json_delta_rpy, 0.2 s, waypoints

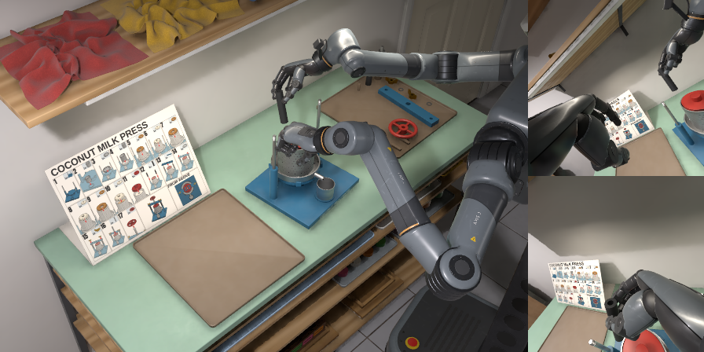R 668 183 1117, -1 77 -64, 96 -18 -23, 14, tips 17 31 123, 25 62 124, 6 60 124, -14 43 56. L 489 399 1162, 34 0 -94, -94 0 -34, 24, tips 17 -18 124, 26 -74 125, 6 -44 75, -13 -40 66. Base. Camera -144 1377 2236, 42 -57 -70, -81 -59 0

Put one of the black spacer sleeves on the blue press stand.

{"right": {"position": {"x": -2.2, "y": 47.9, "z": 18.5}, "rotation": {"roll": 0.6, "pitch": 1.0, "yaw": 8.0}, "grip": 0.00, "thumb": {"thumb_x": 1.0, "thumb_y": 18.0, "thumb_z": -5.9}, "index": {"index_x": -1.0, "index_y": -8.7, "index_z": -2.9}, "middle": {"middle_x": 0.0, "middle_y": -10.4, "middle_z": -4.8}, "ring": {"ring_x": 0.1, "ring_y": 0.0, "ring_z": -0.1}}, "left": {"position": {"x": -0.2, "y": 0.2, "z": 0.2}, "thumb": {"thumb_x": 0.1, "thumb_y": 0.6, "thumb_z": 0.0}, "index": {"index_x": -0.6, "index_y": 0.4, "index_z": -0.1}, "middle": {"middle_x": 0.0, "middle_y": 0.0, "middle_z": 0.1}, "ring": {"ring_x": -0.1, "ring_y": 0.0, "ring_z": 0.1}}}
